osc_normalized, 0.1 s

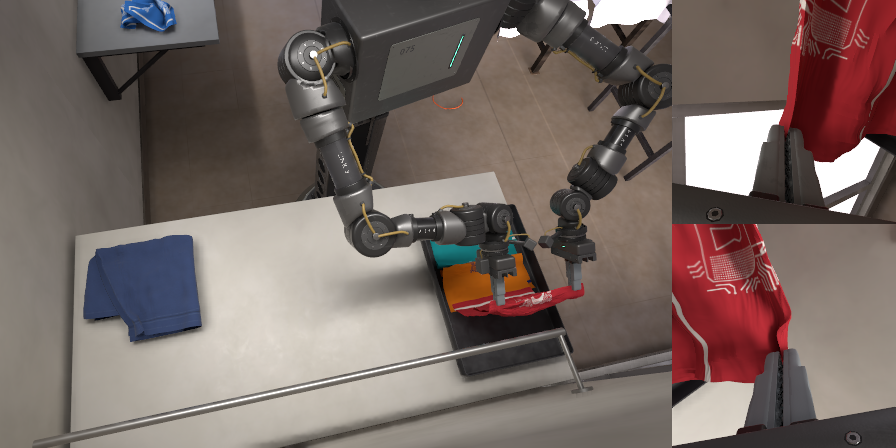R 635 14 1048, 82 -17 -55, 52 -17 83, 2. L 684 215 1049, 82 -17 -55, -52 17 -84, 2. Base. Camera 670 -529 2089, -34 23 -91, 43 90 7

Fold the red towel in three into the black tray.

[0.032, -0.008, -0.020, -0.011, 0.006, 0.001, 1.00, 0.037, -0.009, -0.022, -0.005, 0.008, 0.001, 0.99, 0.000, 0.000, 0.000]
